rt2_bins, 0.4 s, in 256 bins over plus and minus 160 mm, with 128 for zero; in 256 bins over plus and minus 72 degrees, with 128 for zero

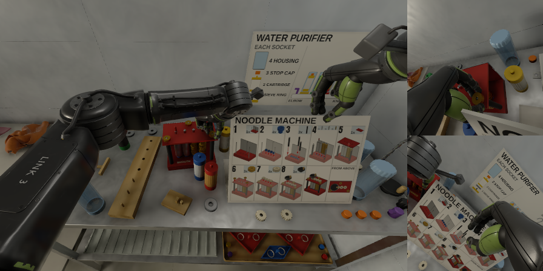R 424 -258 1178, 0 0 -100, 98 17 0, 12, tips 15 33 124, 24 60 126, 7 61 125, -10 40 66, -22 39 59. L 559 -23 990, 0 0 -100, -82 -57 0, 19, tips 15 -29 124, 23 -63 126, 6 -63 125, -10 -40 63, -21 -40 56. Base. Head 1 43. Camera 106 -1 1406, 73 2 -69, 2 -100 0

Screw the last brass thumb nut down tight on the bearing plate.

0 128 128 128 128 128 128 221 128 128 128 128 128 128 128 128 128 128 128 128 128 128 128 128 128 128 128 128 50 244 128 125 127 128 129 127 128 129 128 128 128 126 128 127 126 128 128 128 128 128
